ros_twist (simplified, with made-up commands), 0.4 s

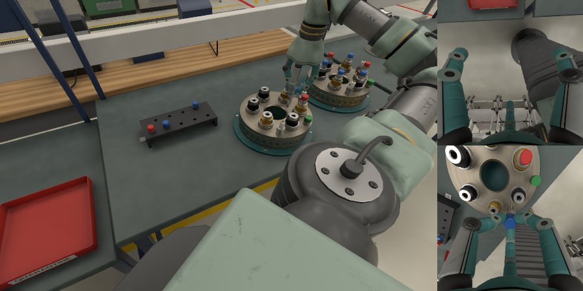R 217 -639 223, 1 0 -100, -91 42 -1, 16, tips 0 -16 145, 13 8 146, -14 8 146. L 355 126 365, 0 0 -100, 0 -100 0, 142, tips 0 82 147, 71 -41 147, -71 -41 147. Base. Head -53 49. Camera 71 -65 583, 40 -53 -75, -80 -60 0

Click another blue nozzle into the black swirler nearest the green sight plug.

right_twist: {linear: {x: -0.030, y: -0.016, z: -0.043}, angular: {x: 0.00, y: 0.00, z: 0.00}}
right_gripper: {position: 0.028}
right_thumb: {thumb_x: 0.000, thumb_y: 0.000, thumb_z: 0.000}
right_index: {index_x: 0.000, index_y: 0.000, index_z: 0.000}
right_middle: {middle_x: 0.000, middle_y: 0.000, middle_z: 0.000}
left_twist: {linear: {x: 0.000, y: 0.000, z: 0.000}, angular: {x: 0.00, y: 0.00, z: 0.00}}
left_gripper: {position: 0.142}
left_thumb: {thumb_x: 0.000, thumb_y: 0.000, thumb_z: 0.000}
left_index: {index_x: 0.000, index_y: 0.000, index_z: 0.000}
left_middle: {middle_x: 0.000, middle_y: 0.000, middle_z: 0.000}
cmd_vel: {linear: {x: 0.000, y: 0.000}, angular: {z: 0.000}}
head: {pan: 0.00, tilt: 0.00}
